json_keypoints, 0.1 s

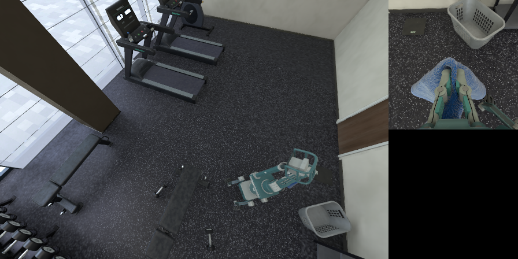R 451 -8 813, 67 -47 -58, -58 -82 1, 4. Base. Camera -879 121 2624, 9 44 -89, 97 -23 -2
{"arm": {"points": [371.7, 48.4, 882.2, 458.5, 1.7, 812.8, 444.5, -18.3, 812.9]}, "base": [0.0, 0.0, 0.000]}

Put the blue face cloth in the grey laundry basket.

{"arm": {"points": [371.8, 48.1, 882.2, 457.3, -0.7, 812.8, 445.8, -17.0, 812.9]}, "base": [19.6, -32.0, -0.009]}
